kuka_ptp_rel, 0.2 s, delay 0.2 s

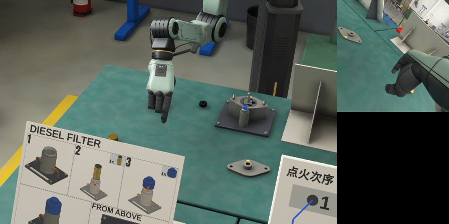R joints -59 12 106 15 -83 -23, 303 504 97, 0 2 -100, 10 99 2, 26, tips 19 25 148, 20 88 150, 8 52 89, -13 48 79. Torso joints 727. Base. Camera 312 1957 1099, -1 -82 -57, -100 0 2

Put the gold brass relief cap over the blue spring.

PTP_REL {A1 2.83, A2 4.32, A3 -7.50, A4 0.14, A5 2.44, A6 -1.20}
